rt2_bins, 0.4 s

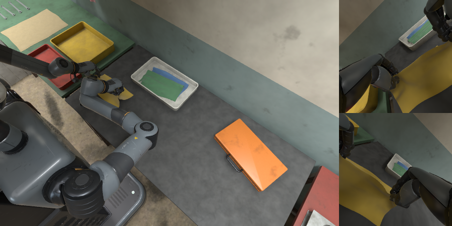R 460 195 95, 7 0 -100, 100 1 7, 0, tips 17 33 123, 23 46 123, 6 42 122, -14 43 57. L 446 376 88, 12 0 -99, -99 -1 -12, 0, tips 19 -47 119, 25 -60 125, 6 -54 123, -14 -43 56. Base. Camera 194 -430 977, 36 32 -88, 67 -74 0

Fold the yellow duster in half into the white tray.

0 131 124 147 128 124 128 255 128 128 128 128 128 128 128 128 128 128 128 128 131 124 151 129 133 128 255 128 128 128 128 128 128 128 128 128 128 128 128 128 128 128
